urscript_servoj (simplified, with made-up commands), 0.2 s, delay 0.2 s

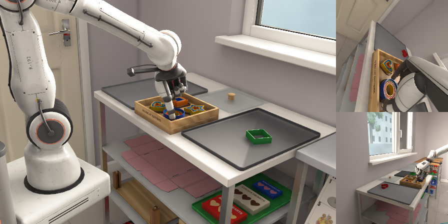R joints 29 -13 132 33 54 -121, 481 -99 908, 18 -16 -97, 73 69 2, 46, tips 21 20 177, 21 113 178, 9 62 103, -14 58 93, -30 55 83. Torso joints 384. Base. Camera -435 -804 1391, 72 57 -39, 63 -78 3
servoj([0.5131, -0.2309, 2.3035, 0.5688, 0.9495, -2.1073])
rq_move(168)
set_thumb([0.021, 0.020, 0.177])
set_index([0.021, 0.113, 0.178])
set_middle([0.009, 0.062, 0.103])
set_ring([-0.014, 0.058, 0.093])
set_little([-0.030, 0.055, 0.083])
set_torso([0.384])
set_base([0.000, 0.000, 0.0000])

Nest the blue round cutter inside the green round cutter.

servoj([0.5120, -0.2213, 2.3121, 0.5863, 0.9337, -2.1201])
rq_move(171)
set_thumb([0.021, 0.021, 0.177])
set_index([0.021, 0.112, 0.178])
set_middle([0.009, 0.062, 0.104])
set_ring([-0.014, 0.058, 0.092])
